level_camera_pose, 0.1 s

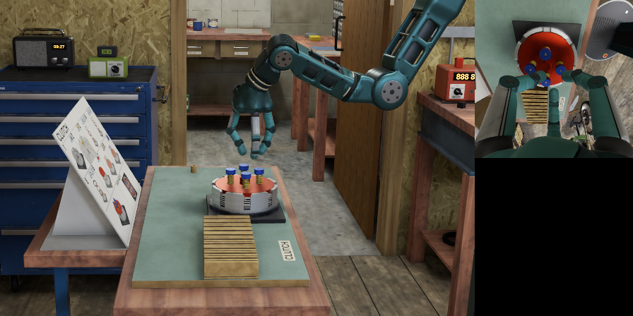R 43 429 1578, 2 100 -1, 92 -3 -40, 31, tips 0 -23 152, 20 12 152, -21 12 153. Base. Camera 597, 0 27 96, 100 -2 0
R511607644502600499592497460031t500500500i500500500m500500500 B500500500

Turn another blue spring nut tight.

R513610645501600499599499487030
